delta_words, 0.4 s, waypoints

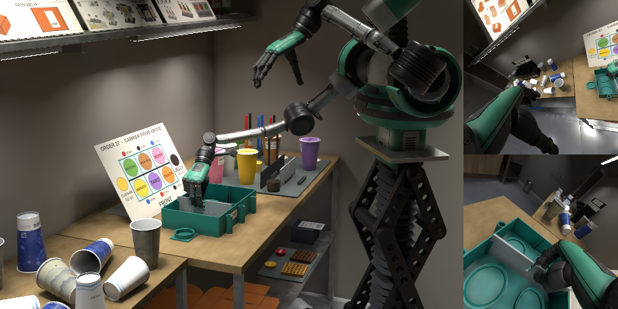R -117 687 1906, -3 100 -9, -39 -9 -92, 2, tips 14 37 124, 24 54 125, 6 53 126, -11 43 56, -22 42 51. L 122 225 1562, 0 100 0, 99 0 17, 96, tips 15 12 123, 21 -106 124, 4 -106 125, -13 -107 122, -28 -104 102. Base. Camera 754, 0 26 97, 100 1 0

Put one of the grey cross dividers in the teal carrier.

R right 1 up 38 away 3 open 15t500492500i499509500m500511500r500499501l501499501 L right 0 B500500500
